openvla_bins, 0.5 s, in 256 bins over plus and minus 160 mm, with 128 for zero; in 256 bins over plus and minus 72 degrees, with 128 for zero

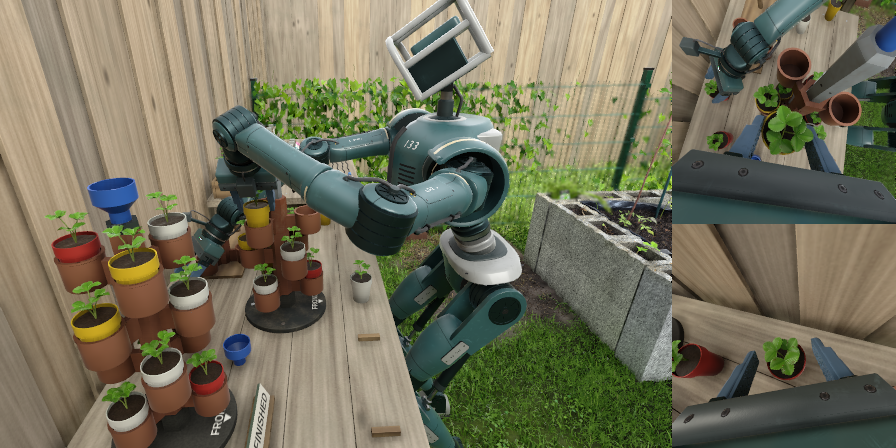R -392 135 992, -59 81 -5, -53 -34 77, 74. L -170 -41 825, 0 58 82, 100 -3 3, 55. Base. Camera 611, -2 -91 -41

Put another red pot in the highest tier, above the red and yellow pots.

129 139 133 128 128 128 171 128 140 134 128 128 128 122 128 128 128
